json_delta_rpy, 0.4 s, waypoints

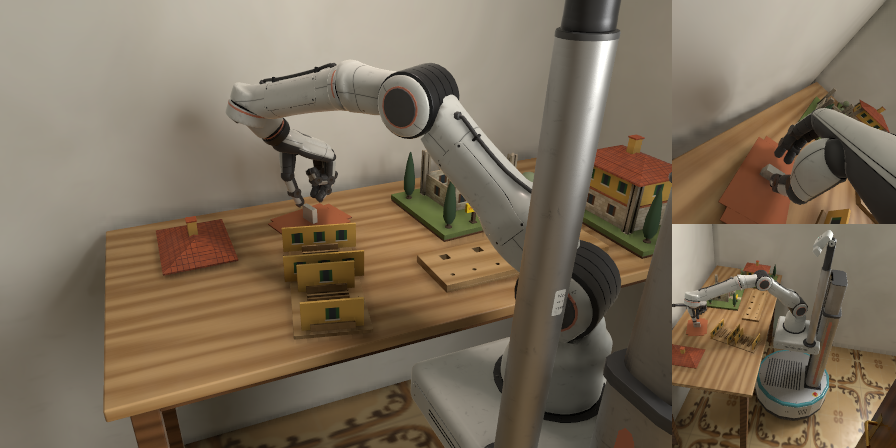R 714 196 68, 1 -4 -100, 28 -96 4, 28, tips 21 42 177, 34 91 178, 9 91 178, -14 57 94, -30 56 85. Base. Camera -460 531 621, 84 -29 -46, -34 -94 -3

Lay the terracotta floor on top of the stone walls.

{"arm": {"position": {"x": -3.1, "y": -1.5, "z": -32.6}, "rotation": {"roll": -0.1, "pitch": 0.0, "yaw": -0.5}, "index": {"index_x": 0.0, "index_y": 0.1, "index_z": 0.0}, "middle": {"middle_x": 0.0, "middle_y": 0.1, "middle_z": 0.0}, "ring": {"ring_x": -0.1, "ring_y": -0.1, "ring_z": 0.0}, "little": {"little_x": 0.3, "little_y": 0.1, "little_z": 0.0}}, "base": {"forward": 0.1, "left": 0.0, "turn_left": 0.0}}
